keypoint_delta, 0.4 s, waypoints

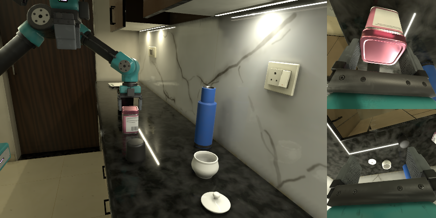R -226 7 532, 0 100 0, -27 0 96, 94. L -146 290 956, 2 99 -13, 97 1 24, 81. Camera 409, 1 29 96, 100 -4 0

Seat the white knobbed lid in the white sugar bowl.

R501501500 L500497500513500503487500497
